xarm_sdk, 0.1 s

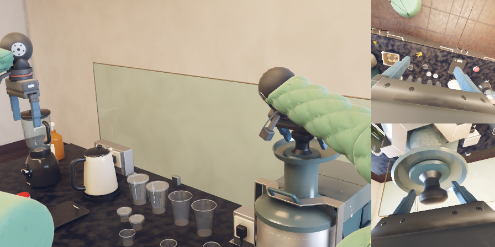R 869 -76 527, 64 0 -77, 0 100 0, 90. L 475 610 556, 0 0 -100, 0 100 0, 110. Camera -94 -593 894, 69 67 -28, 69 -72 -4
right.set_servo_cartesian([869.3, -76.0, 526.8, -179.7, 39.5, -179.8])
right.set_gripper_position(695)
left.set_servo_cartesian([474.8, 609.8, 555.7, -179.9, -0.1, 180.0])
left.set_gripper_position(850)

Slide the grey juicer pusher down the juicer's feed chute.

right.set_servo_cartesian([867.0, -75.7, 530.3, -179.8, 39.4, -179.9])
left.set_servo_cartesian([474.5, 610.1, 555.7, -179.8, -0.1, 180.0])
